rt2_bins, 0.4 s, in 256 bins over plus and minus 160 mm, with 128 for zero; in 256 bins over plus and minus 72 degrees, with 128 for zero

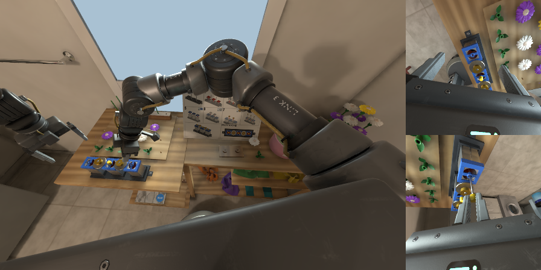R 419 237 172, -14 48 -87, -96 -26 1, 12. L 481 441 202, 0 0 -100, 68 -74 0, 110. Base. Head -11 54. Camera 122 -14 649, 58 -11 -81, -19 -98 0

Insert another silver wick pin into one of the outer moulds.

0 128 128 100 128 128 128 254 128 128 128 128 128 128 0 128 128 128 128 128
